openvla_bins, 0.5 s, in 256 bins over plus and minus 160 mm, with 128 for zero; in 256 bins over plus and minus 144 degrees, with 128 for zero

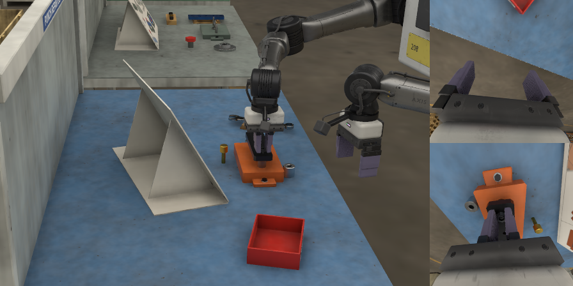R 126 8 1763, -2 92 39, -99 3 -13, 16. L 303 39 1441, -2 92 39, -29 -38 88, 94. Base. Camera 787, 2 -92 -39

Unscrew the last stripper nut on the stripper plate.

128 128 128 129 77 106 0 128 128 128 128 128 128 255 128 128 128
